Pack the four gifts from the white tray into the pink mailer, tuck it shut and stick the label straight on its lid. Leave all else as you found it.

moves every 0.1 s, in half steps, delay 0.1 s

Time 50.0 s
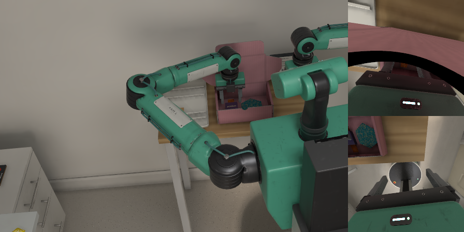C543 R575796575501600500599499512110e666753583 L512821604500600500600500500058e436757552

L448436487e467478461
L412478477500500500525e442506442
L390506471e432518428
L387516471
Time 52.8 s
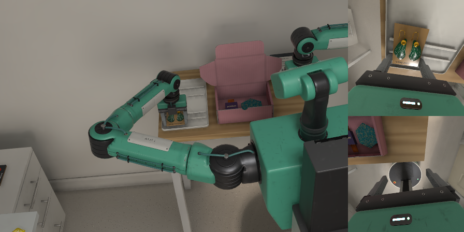C543 R575796575501600500599499512110e666753583 L455837591500600500600500500074e407770512

hold
L503498497
hold
L504482498
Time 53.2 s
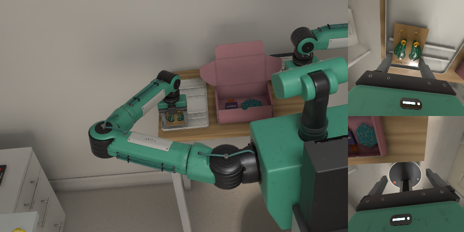C543 R575796575501600500599499512110e666753583 L455837591500600499600500500073e407770512

L508454499e502482501
L530434502e508470515
L561432503
L587438506
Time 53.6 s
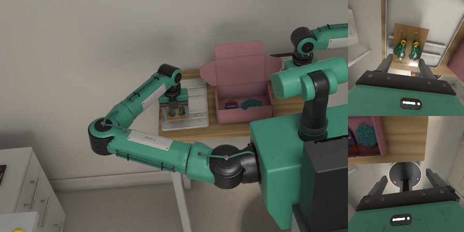C543 R575796575501600500599499512110e666753583 L461826591500600500600500500073e409766515

L597446507
L600454507e536464563
L604464505
L608472503502500501500
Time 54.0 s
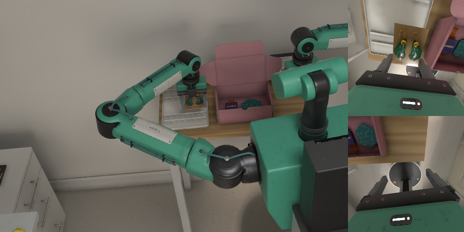C543 R575796575501600500599499512110e666753583 L481816593500600500600500500073e416759528

L609482502
L609488502
L608492501e561478571
L609492502e567474569
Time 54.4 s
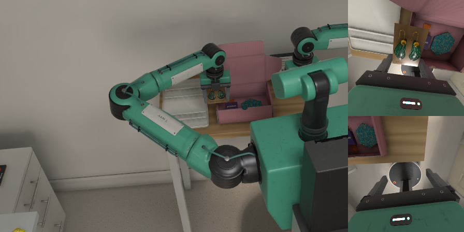C543 R575796575501600500599499512110e666753583 L504814594499600500600501500073e428754543

L609490502
L609492502
L608492501
L584494501e566488546
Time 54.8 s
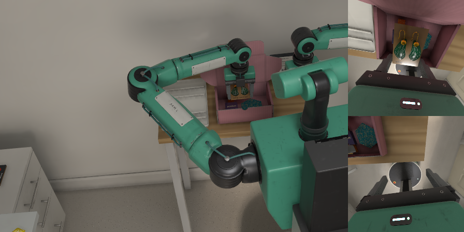C543 R575796575501600500599499512110e666753583 L527812595500600500600500500073e443750556

L543494500
L510496498
hold
hold
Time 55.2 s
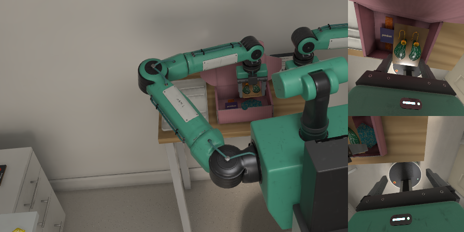C543 R575796575501600500599499512110e666753583 L532812595500600500600500500073e448749559

hold
hold
L500528500
L501558498
L501576498
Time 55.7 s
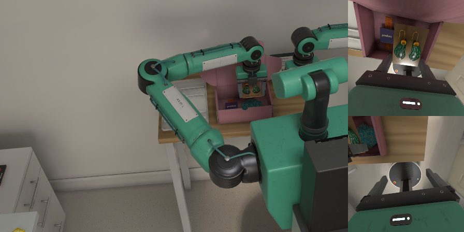C543 R575796575501600500599499512110e666753583 L532816595500600500600500500073e448752560

L501574498
L501570498e505532512
L503564497
L500546497
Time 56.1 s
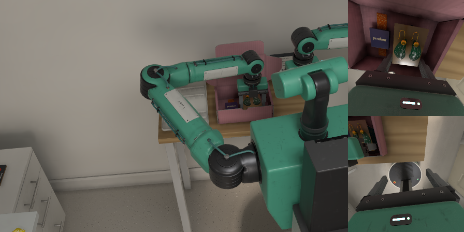C543 R575796575501600500599499512110e666753583 L533831595500600500600500500073e449759562

L500528497
hold
L501502498500500500509
L500498500
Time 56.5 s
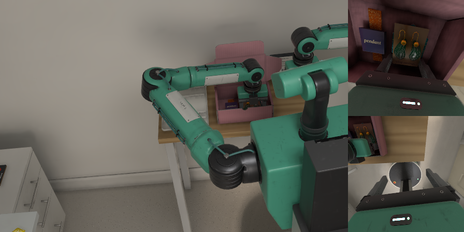C543 R575796575501600500599499512110e666753583 L533837595500600500600500500077e449761563

hold
hold
hold
R491490535502488507460 L500456497
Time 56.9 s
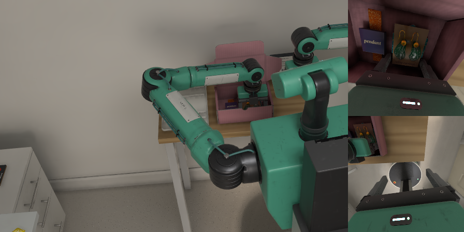C543 R575796575501600500599499512110e666753583 L533837595500600500600500500082e449761563

R480484572504474514460 L500414497
R476480593506468518460 L498392499e496446483
R475480590506468518500 L493400502500502500500e494450482
R475480590506468518500 L474404509501510496500e477466472
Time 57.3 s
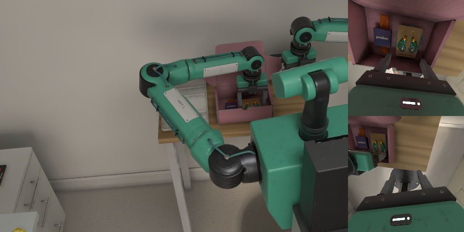C543 R571792592489599502594510532062e667758584 L532818595500600500600500500082e448752560

R474480588507468517500 L453414518503520490500e455486461
R473480590507468517500 L434422525505528488500e443498453
R473478590507470517500 L425428525505532485479e441506452
R475480587506470518500 L423432528505532485500e447508454
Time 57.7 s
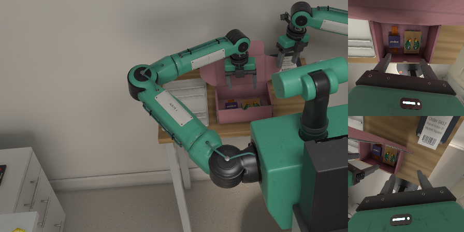C543 R565788611477597501583519553062e664762587 L520801600509600502598492481077e437750550

R478480581506470518500 L424432530506532487500
R487488552505480512500 L423434531505532488500
R494494519 L424438533503532487500
L429454542505534485500
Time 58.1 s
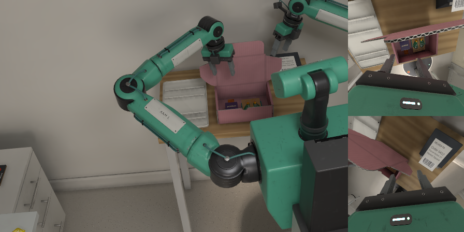C543 R562786623469595500572524565062e660764588 L503788607519598502590483459061e428752542

L433472553507534485500
L435492566506534487500e501520508
L443504567505530488500e511518520
L466506542504520493500e510514516
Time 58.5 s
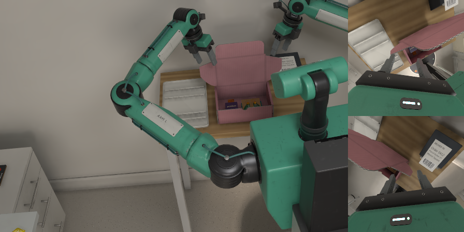C543 R562786623469595500573524564062e660764588 L489785620530595500575477439061e427756543

L490502515
hold
L503498497
hold
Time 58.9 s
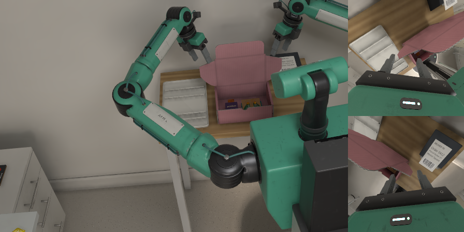C543 R562785622469595500573524564062e660764588 L488786622531595500573476436061e428757543

hold
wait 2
R501496496
hold
R503498497
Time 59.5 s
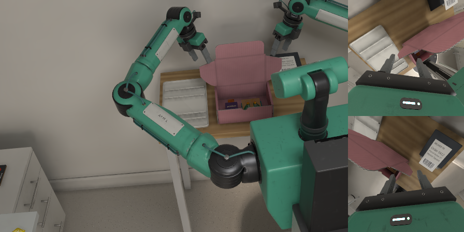C543 R562785622469595500573524564062e660764588 L488786622531595500573476436061e428757544

hold
hold
R495508490500504500500 L503508497
R490520487500506500500 L504518495
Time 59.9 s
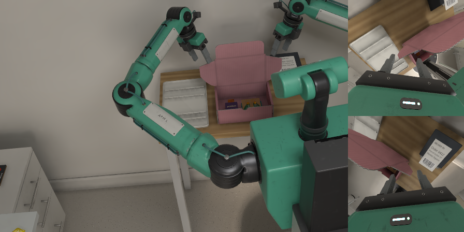C543 R562786622469595500573524564062e660764588 L488786622531595500573476436061e427757543

R488530490 L507530495
R488536495500502500488 L511534496500500500488
R489534498 L513534498
R493528496502502501475e499508502 L511528496501498498478
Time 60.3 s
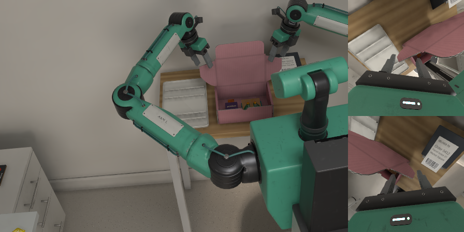C543 R559793621469595501575524562050e660768589 L490793621531595500573476436049e427760544

R500514487506512505500 L502514489505488494500
R507502480511524509497 L496502478511476491496
R505496473515530510500 L497498473515468489500
R499496473516532509495 L502498473516466490496e463504447
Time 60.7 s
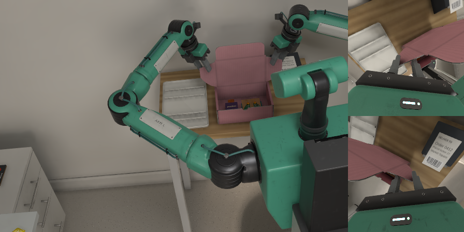C543 R559795617465593512582524553033e665768587 L489795618535593511581476446032e421763537

R494498476516534503500 L508498475517466496500
R491498477514534496492 L511498475513468503492
R486498477511532491500 L515498476512468508500
R484498478509532489496 L517498477511466509496
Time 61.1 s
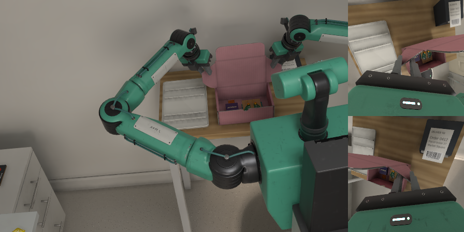C543 R557795613471591529592518534021e664764587 L491795614529591528591482464021e416762529

R480498480508532488500 L521498479509466511500
R479498482506532487497 L523498483505466512496
R476498485502534486500 L526496485501466514500
R475498486496534486496e427466511 L529498488497466516495
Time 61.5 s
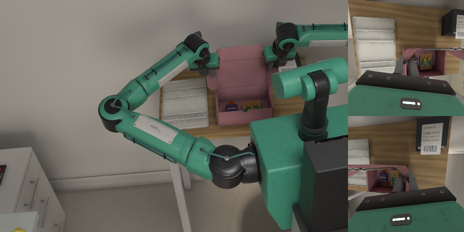C543 R553795610488592538599508512016e652757590 L495795610513592538599491487015e418758531

R474500491488532487500 L531498492488466516497
R474498493481528489497 L529498494481470513500
R484498497477518493500 L521498497476480506497
R494498498476506498500 L510498498475492502500e529484530
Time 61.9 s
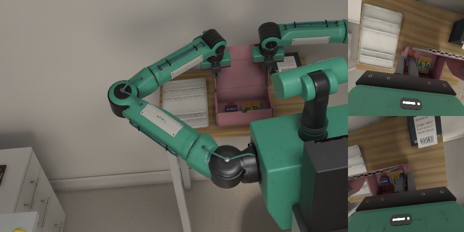C543 R548795609502596528600500492009e639753591 L500795609499596528600499508010e427752540

R500498497483500501500
hold
hold
R503498497500500500503
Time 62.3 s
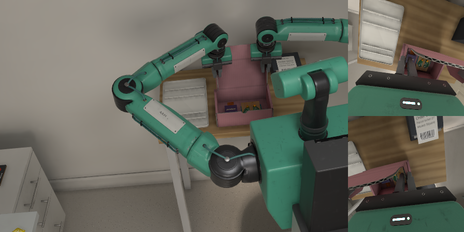C543 R548795608502598521600500492009e639755592 L501795609498598521600500508008e428750542

R501498498500500500503
R501498498500500500491 L501498498500500500491
hold
hold
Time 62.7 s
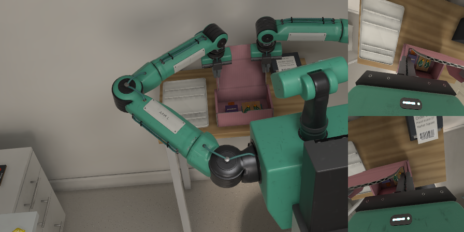C543 R548795609502598520600500492002e639755592 L500795609498598521600500508002e428750542

hold
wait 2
R500502487518500500500 L505504488516502500500
R500508476534502500500 L504510477531502501500
R499514470543502500500 L503516469540504500500
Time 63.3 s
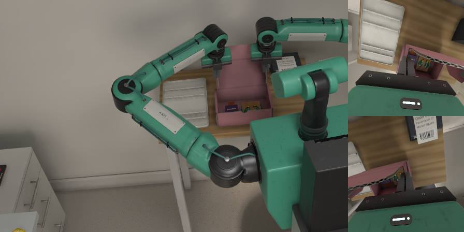C543 R548796607502596528600500491002e639753591 L500796608498596529600499508002e425751538

R497516473543500500500 L502520470540504500500
R498520477543500500500 L502522476540502500500
R498520477542500497500 L504524477540502500500
R498522477542500497500 L505526478538502501500
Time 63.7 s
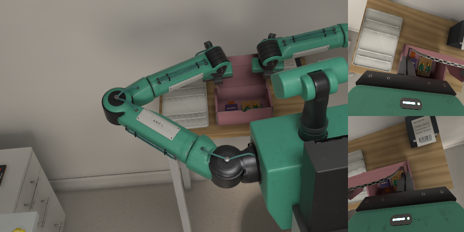C543 R548800602502584555600503491002e637750591 L500800603498583556600497507002e418757530

R497524482539500497500e464488498 L506526481537502500518e480530483
R499514489525498498500 L506518487523502501500e489520491
Le498504499
hold
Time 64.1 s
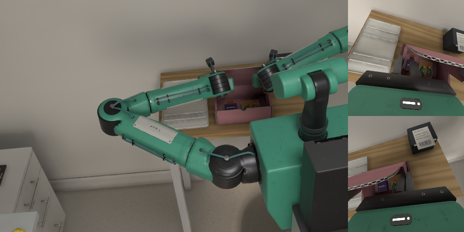C543 R547803599503570571600504492002e632749591 L500804600499569572600496506020e415761528

L504492495
R501500498503502500500 L502468476
L497446458498500499500
L475456462484500500500
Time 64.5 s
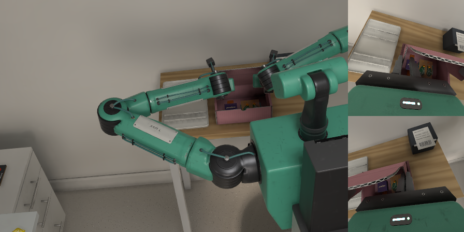C543 R547804600502570571600505492002e632749591 L500801597498570572600496506020e415759525

L450482478470502501500
L438496489463502500500
R501500498503500500500 L438498492462502499500
R502506494511500499500 L449496501462498499500e498492490
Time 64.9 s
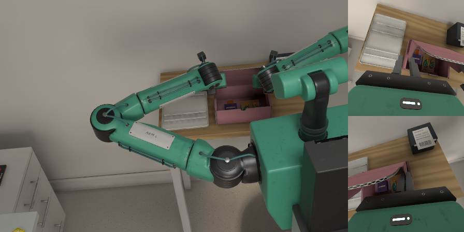C543 R547804599503570572600504492002e632749591 L490797593500583556600497505020e410759516

R502512489521500500500e470480495 L461494511462494499500e508484512
R502516486525502498500e455462488 L475492520464488498500
R502518486527502499500e448456484 L482492527466482497500
R500518487526500501500e448462484 L490490531467480495500
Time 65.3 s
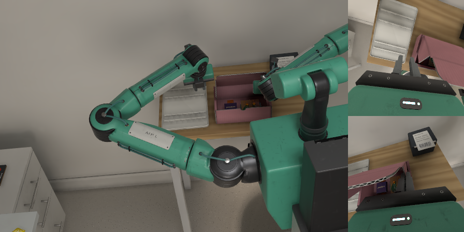C543 R547807598504559581600505492002e624743589 L482796596499595532599497511020e413755521

R502518489524500500500e451476489 L497492534467480495540
R501512493514500499500 L507498532467482498540
R501504496 L518504531467482501540
L533510526468482504527
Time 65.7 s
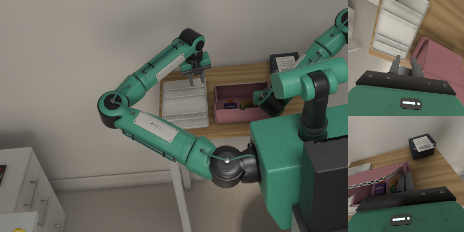C543 R547810596504547588600505493002e616740587 L482796603500600508597498525053e421752533

L544518522468482507500
L550522519468482507500
L552522519468482507500
L554522517468482507500e573500571
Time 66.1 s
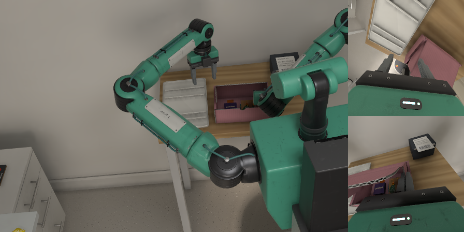C543 R547810596504547588600505493002e616740587 L490800608497599483592509537070e434751549

L555522516468482507500e577498567
L555522516468482507500e583496563
L555520519468482507500e592490561
L557518520468480507500e596492557
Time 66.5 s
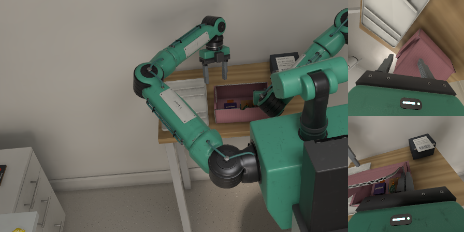C543 R547810596504547588600505493002e616740587 L502805612496591459586524544070e451750561

L555518519468482507500e593512554
L555520519468482507500
L551520517469484505500e594530547
L533512510480490504500e569512528
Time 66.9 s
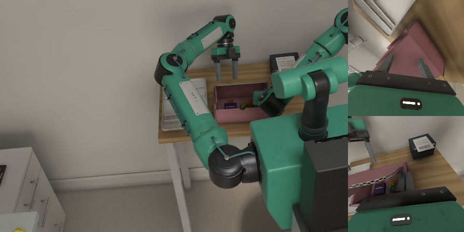C543 R547810596504547588600505493002e616740587 L513809616499578438579539548070e470753571

hold
L501498498
R500498497502500501500
hold
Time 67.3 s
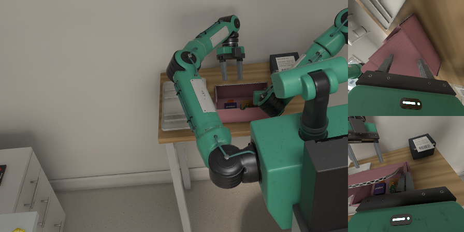C543 R547810596504547588600505493002e616740587 L516810617499575434577543548070e473753573

hold
hold
L502514494500502500500
L505530494500506500500
L505532494
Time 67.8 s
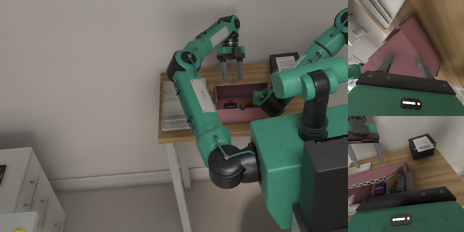C543 R547810596504547588600505493002e616740587 L516813617499575434577543547070e473755573

L503522497
L500510497
R501498498502500501518 L500508497
hold
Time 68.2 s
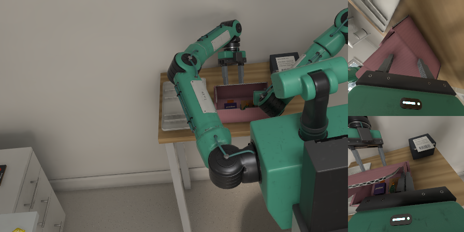C543 R547810596504547588600505493002e616740587 L517816617498575434578542545069e473756573

hold
hold
R500496494
R496476470e480450475
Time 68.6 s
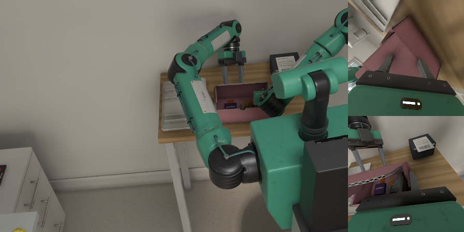C543 R548810596504547588600506493020e616740587 L517816617498575434578542545069e474756573

R498456448497500500500e469408450
R508460451484500500500e506426460
R522480471470502498500e553472490
R532492488462502499500e580502508
